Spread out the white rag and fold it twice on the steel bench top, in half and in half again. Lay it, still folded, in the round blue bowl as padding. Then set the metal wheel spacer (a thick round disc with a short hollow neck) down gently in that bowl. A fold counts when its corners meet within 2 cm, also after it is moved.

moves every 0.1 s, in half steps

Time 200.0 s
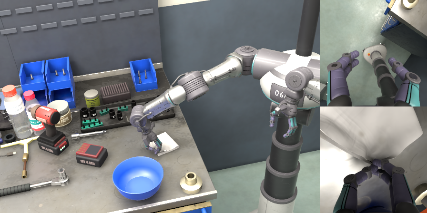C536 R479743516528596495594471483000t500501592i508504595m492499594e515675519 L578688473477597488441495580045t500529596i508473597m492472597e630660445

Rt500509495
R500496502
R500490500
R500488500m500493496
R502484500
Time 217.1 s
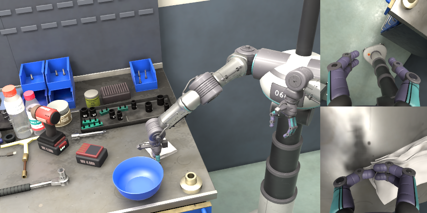C536 R480747510496598521480479596000t500496579i508505581m492505582e525671508 L578688473477597488441495580045t500529596i508473597m492472597e630660445

Rt500504499i500496500m500495499
R500500502498500500500t500504499
R500498502485500496500t500505498i500496499m500494498
R500498502470500493500
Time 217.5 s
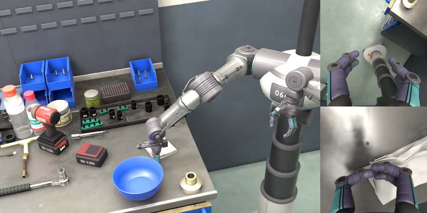C536 R479747510496598518480482596000t500498580i508502582m492505583e524670509 L578688473477597488441495580045t500529596i508473597m492472597e630660445

R500498502462500492500t500505498
R500498502462500492500i500497499m500493497
R500500500462500492500t500505497
R500500500465500493500t500506497i500497499
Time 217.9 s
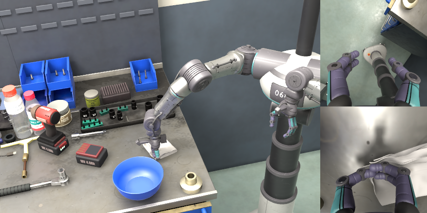C536 R480746509502599490480511597000t500498581i508500582m492504583e517663519 L578688473477597488441495580045t500529596i508473597m492472597e630660445

R500500500477500496500
Rm500493497
R500500500t500500499i500502501m500498499 L500500500
R500498500t500491502i500510503m500506501
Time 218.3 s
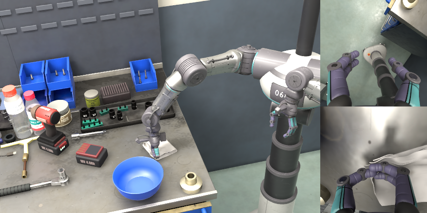C536 R480746509504598480480521596000t500499582i508500582m492504583e514662523 L578688473477597488441495580045t500529596i508473597m492472597e630660445

R498498500t500485502i500515502m500511501
R500496502t500485503i500515502m500512501
R500494502t500491501i500513501m500511501
R500494500502500500500i500510501m500508501
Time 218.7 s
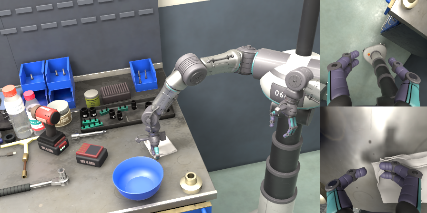C536 R480745509504598480480521596020t500484584i508515584m492515584e514661523 L578688473477597488441495580045t500529596i508473597m492472597e630660445

R501492496512500502500i500504501m500503501
R503488493525500504500i500499500m500499500
R503486491530500507500
R501486492530500507500
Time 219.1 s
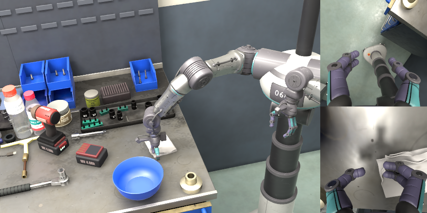C536 R480743508501600495480505598024t500483584i508518585m492517585e519661516 L578688473477597488441495580045t500529596i508473597m492472597e630660445

R503488491531500505500
R503488491529500506500i500499500
R501492496517500505500
hold
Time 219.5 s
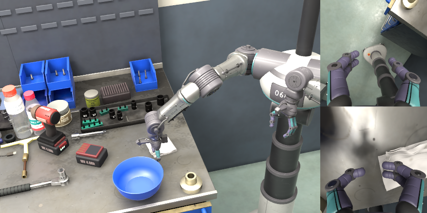C536 R480741507497599513480487597023t500483584i508517585m492517585e525664509 L578688473477597488441495580045t500529596i508473597m492472597e630660445

hold
R504492526496494499500
R508482551491490497500
R512480561487488496500
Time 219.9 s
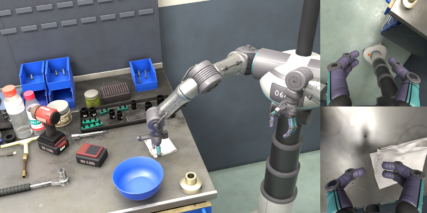C536 R481739512497599511476489597023t500483584i508516585m492517585e524660511 L578688473477597488441495580045t500529596i508473597m492472597e630660445

R512482561487488496500
R510482561489488496500
R509482557489488496500
R508488535
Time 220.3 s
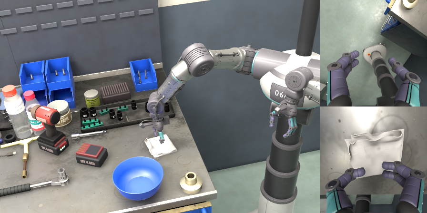C536 R483735525500600501467499595023t500483584i508516585m492517585e519650521 L578688473477597488441495580045t500529596i508473597m492472597e630660445

R504496512498496500500
hold
R500500500500500500500
hold
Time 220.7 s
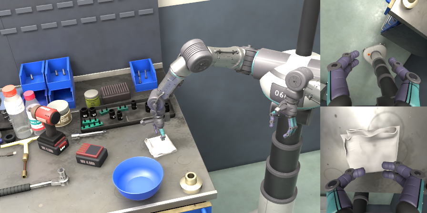C536 R484735526500600500466500594023t500483584i508516585m492517585e519648523 L578688473477597488441495580045t500529596i508473597m492472597e630660445

Rt500497504i500504504m500503504
Rt500488510i500514511m500513511
Rt500477512i500525512m500525512
Rt500473508i500527508m500527508
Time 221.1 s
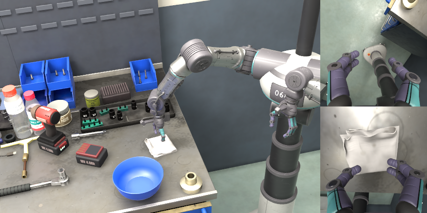C536 R484735527500600500466500594048t500471594i508530595m492530595e519648523 L578688473477597488441495580045t500529596i508473597m492472597e630660445

Rt500482503i500517502m500517502
Rt500489499i500509499m500509499
Rt500495499
hold
Rt500502500i500498500m500499500
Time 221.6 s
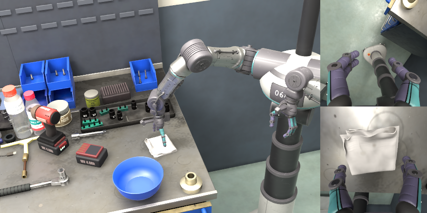C536 R484735527500600500466500594083t500450596i508549597m492549597e519648523 L578688473477597488441495580045t500529596i508473597m492472597e630660445

R500502500t500506500i500494500m500495500
R500504500t500509500i500491500m500492500
R500506500t500510500i500490500m500490500
R500506500t500510500i500490500m500490500
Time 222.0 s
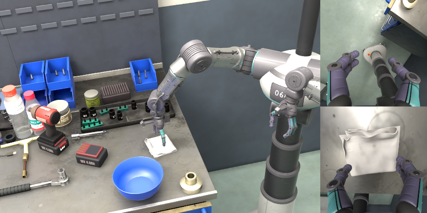C536 R484736527500600500466500594066t500461596i508538597m492539597e518649523 L578688473477597488441495580045t500529596i508473597m492472597e630660445

R500506500t500508500i500490500m500490500
R500506500t500506500i500495500m500490500
R500506500t500505500i500496500m500497500
R500506502t500505500i500496500m500496500
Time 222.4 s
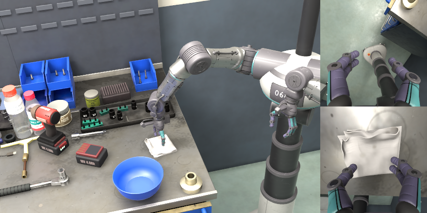C536 R483737526500600500466500594052t500468597i508531597m492530597e518650523 L578688473477597488441495580045t500529596i508473597m492472597e630660445

R502506502t500499500i500496500
R502506500t500496500i500499500m500500499
R500506500t500500499i500499500m500499500
R500508500t500501500m500499500
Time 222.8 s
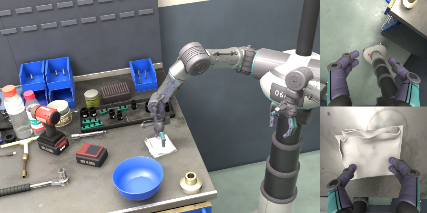C536 R484739527500600500466500594049t500468596i508528597m492529597e517651523 L578688473477597488441495580045t500529596i508473597m492472597e630660445

R500510500t500509499i500493499m500493499
R500512500t500501500i500499500m500499500
R500518500t500502500i500499500m500499500
R502522500500498500500t500499500i500503500m500503500
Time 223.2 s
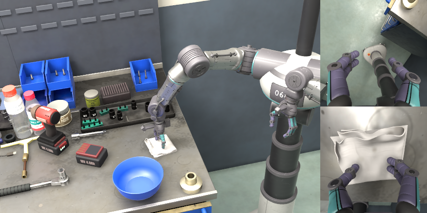C536 R484742527500600500466500594043t500471596i508526597m492526597e516654523 L578688473477597488441495580045t500529596i508473597m492472597e630660445

R511516494500484500500
R521504491500470500500
R526502488500464500500
R526502488500462500500
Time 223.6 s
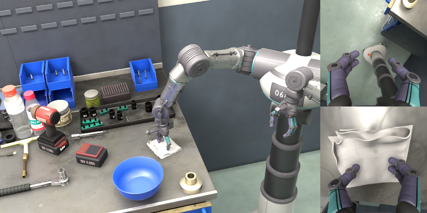C536 R488743524500600500447500585044t500473596i508528597m492528596e517653523 L578688473477597488441495580045t500529596i508473597m492472597e630660445

R526502486500462500500e509490493
R526502488500462500500
R526502488500462500500
R526502488500462500500t500498500
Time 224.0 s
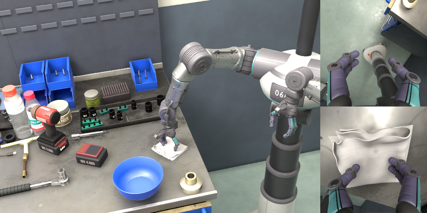C536 R493743522499600500426500567044t500473596i508528597m492528596e518651522 L578688473477597488441495580045t500529596i508473597m492472597e630660445

R526502488502462500500m500500501
R528502487502462498500
R526502486500462498500t500497501
R526502486500462500500
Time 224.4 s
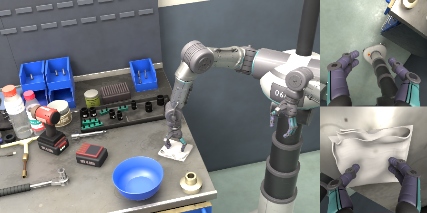C536 R498743519500600500410500544044t500472596i508528597m492528597e519649522 L578688473477597488441495580045t500529596i508473597m492472597e630660445

R526502488500462500500
R526502488500462500500
R526502488500462500500t500497500i500500501
R526502488500462500500
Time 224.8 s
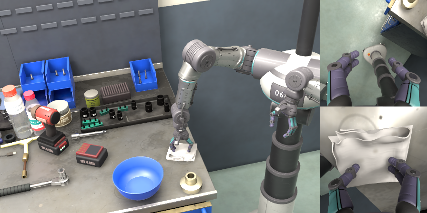C536 R503743516499600500402499521044t500472596i508528597m492527597e521648521 L578688473477597488441495580045t500529596i508473597m492472597e630660445

R528502485500462500500m500501500
R528502487500462500500
R526502488500462498500t500497500
R524500488500464500500
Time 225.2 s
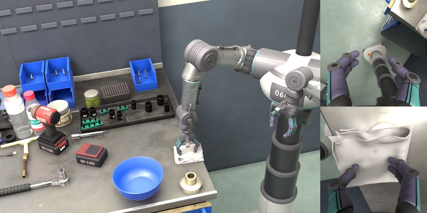C536 R509743513500600500401500490045t500471596i508528597m492528597e522647519 L578688473477597488441495580045t500529596i508473597m492472597e630660445

R517482491500476500500m500501499
R514466496500492502500t500501500i500499499m500499499
R523470490500498510500t500504500i500496499m500495500
R536482484497498517500t500505500i500495499m500495500
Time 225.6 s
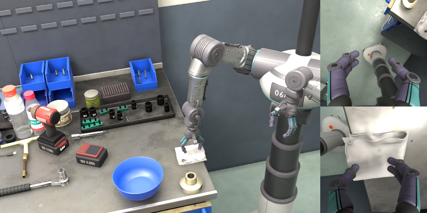C536 R513738511496600500402496483044t500471596i508526597m492527596e527642518 L578688473477597488441495580045t500529596i508473597m492472597e630660445

R544494481495496519500t500505500i500495500m500495500
R546500481495496521500t500505500i500496500m500496500
R546502481497498521500t500503500i500499500m500499500
R544502481497498519500t500508498i500494499m500494499
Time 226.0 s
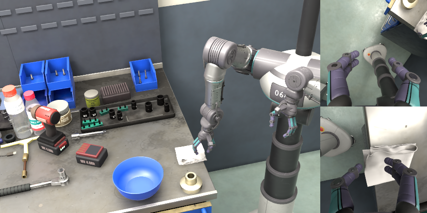C536 R523738506479598496404479481033t500477596i508522597m492522597e536640511 L578688473477597488441495580045t500529596i508473597m492472597e630660445

R529502489498498512500t500501500i500499500m500499500
Rt500505499i500497500m500497500
Rt500499501i500501501m500501501
hold
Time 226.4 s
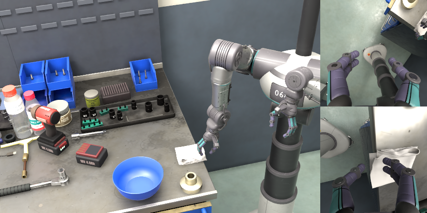C536 R525738505476597496405475480028t500481596i508520597m492520597e540641508 L578688473477597488441495580045t500529596i508473597m492472597e630660445

R500500500498500500500t500501500i500499500m500499500
R497510496489496506500
R497520494480494513500t500508498i500494499m500494499
R499522496481496511500t500502500i500497500m500497500
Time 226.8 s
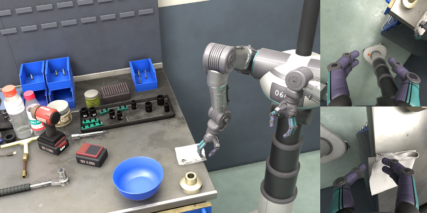C536 R525740505471595488407469480024t500483595i508518597m492518597e536644509 L578688473477597488441495580045t500529596i508473597m492472597e630660445

R500520498489498506500t500505499i500496499m500496499
R500518500t500498501i500500501m500500501
R500516500t500500501i500499501m500499501
R498510500500500502500t500501500i500499500m500499500
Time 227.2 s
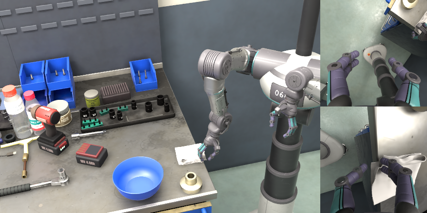C536 R525744504469593483408466481020t500485596i508515597m492515597e532649508 L578688473477597488441495580045t500529596i508473597m492472597e630660445

R496504499499500504500t500507498i500494498m500494498
R494502499499500506500t500502500i500497500m500497500
R494500499t500502500i500498500m500498500
R496498499503500491500t500507498i500494498m500494499
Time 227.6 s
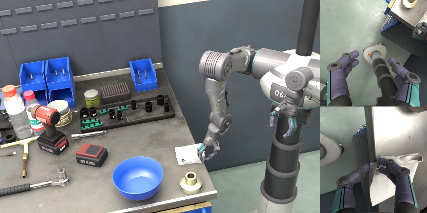C536 R524744504466593482409463481012t500488595i508512596m492512596e533650507 L578688473477597488441495580045t500529596i508473597m492472597e630660445

R496498499505500479500t500514493i500488495m500489496
R494498501506500473500t500515493i500488495m500488496
R496496501506500471500i500491497m500489497
R496496501506500471500t500506498m500492498
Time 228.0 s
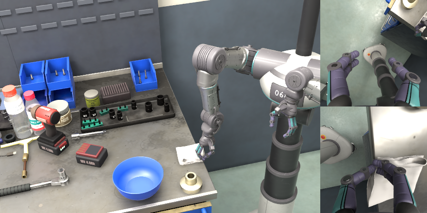C536 R523744504485598486404482480000t500498592i508504594m492507594e528646513 L578688473477597488441495580045t500529596i508473597m492472597e630660445

R496498499506500473500t500507497m500492497
R496498499506500473500t500508496i500493497m500491497
R496498499506500473500
R494498499506500475500
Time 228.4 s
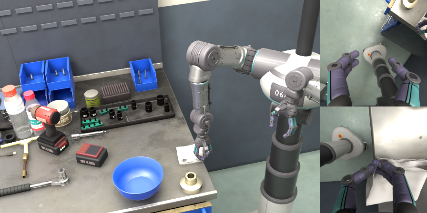C536 R522743504505599490402503479000t500497593i508503594m492506595e524646518 L578688473477597488441495580045t500529596i508473597m492472597e630660445

R494498499506500475500t500508496i500494497
R496500499506500475500t500507497i500495498m500493498
R496500499506500475500t500508496i500494498m500492497
R496498499506500475500t500510495i500492497m500490496
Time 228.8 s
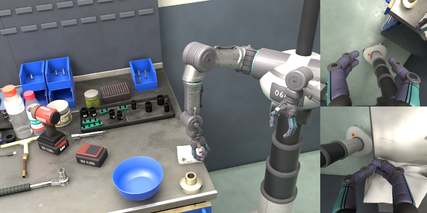C536 R522743503524597495405522480000t500497593i508503595m492505595e521648520 L578688473477597488441495580045t500529596i508473597m492472597e630660445

R494500499506500475500t500511494i500491496
R494500501506500475500
R496500499504500475500m500489495
R496500499504500473500
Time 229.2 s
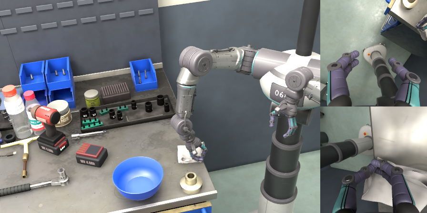C536 R521743503542591498411541481000t500497593i508502595m492505595e518652521 L578688473477597488441495580045t500529596i508473597m492472597e630660445

R496500499504500475500
R498500500504500485500
hold
Rt500512493
hold
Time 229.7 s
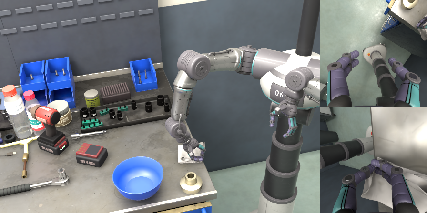C536 R520743503550586500415549482000t500497594i508502595m492505595e516656522 L578688473477597488441495580045t500529596i508473597m492472597e630660445

hold
Ri500491495
hold
R502502500
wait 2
R502498502499500504500t500511493
R504496501497500509500t500506496i500497498m500494497
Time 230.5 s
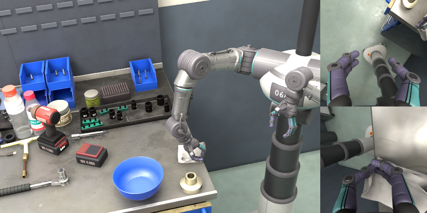C536 R521743503548588500414547482000t500498594i508502595m492505595e517655522 L578688473477597488441495580045t500529596i508473597m492472597e630660445

R506494501498500511500t500495501i500507501m500504500
R506494501498500512500t500487502i500514502m500510501
R506494501498500512500t500485503i500515502m500512502
R507494503498500511500i500510501m500509501
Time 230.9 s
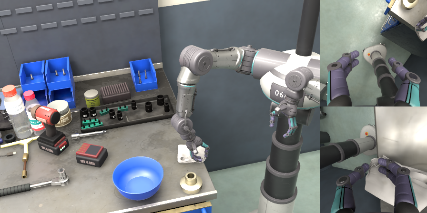C536 R522742503541591498410540481013t500488595i508512596m492512596e518652521 L578688473477597488441495580045t500529596i508473597m492472597e630660445

R507494503498500511500t500495501m500504501
R506494501498502512500i500501500
R504490501497502519500t500498500i500502500m500503500
R504484501494504525500m500502500
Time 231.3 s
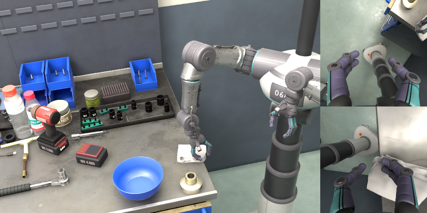C536 R523740504529596496406528481024t500482596i508517597m492517597e521647521 L578688473477597488441495580045t500529596i508473597m492472597e630660445

R504482501493504530500
R503484504495504531500
R503484504495504531500
R503484504494504527500
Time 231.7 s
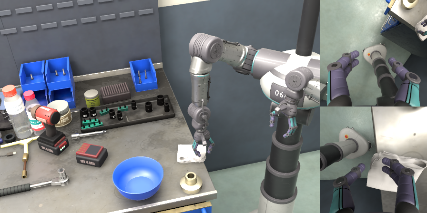C536 R523736504506599491401505484026t500481596i508518597m492518597e526640520 L578688473477597488441495580045t500529596i508473597m492472597e630660445

R502490502497504517500
R502496500499502506500
hold
R500500500
R500502500
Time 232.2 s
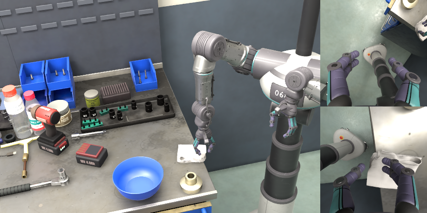C536 R523735504501599490401500485026t500481596i508518597m492518597e528638519 L578688473477597488441495580045t500529596i508473597m492472597e630660445

R495512497494496501500
R491522491490492500500
R491526491490492500500
R493524495492494501500
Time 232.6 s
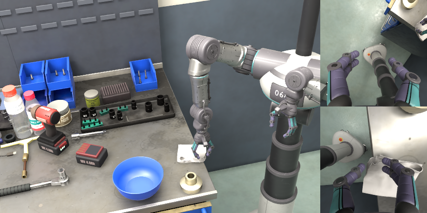C536 R522739503502599484402499481026t500481596i508518597m492518597e523643521 L578688473477597488441495580045t500529596i508473597m492472597e630660445

R500522498
R500518500t500501500i500499500m500499500
R498510500
R498504498t500502500i500498500m500498500
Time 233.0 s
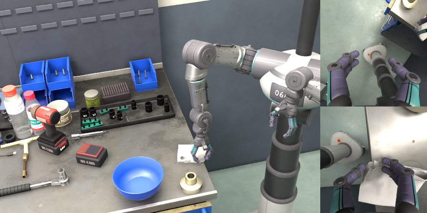C536 R521743502501598483402498479024t500482596i508518597m492517596e521646522 L578688473477597488441495580045t500529596i508473597m492472597e630660445

R498504498t500504499i500498500
R498502500t500511496i500492498m500493499
R496502501503500491500t500517493i500487496m500489497
R496500499503500483500t500516493i500487495m500487496
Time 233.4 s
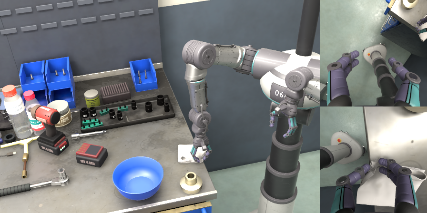C536 R521743502503599483402500479008t500492593i508511595m492511595e521647522 L578688473477597488441495580045t500529596i508473597m492472597e630660445

R496498499505500479500i500490497
R496498501505500479500t500506499m500493499
R496498501503500481500t500505499i500495499m500493498
R496500499503500483500
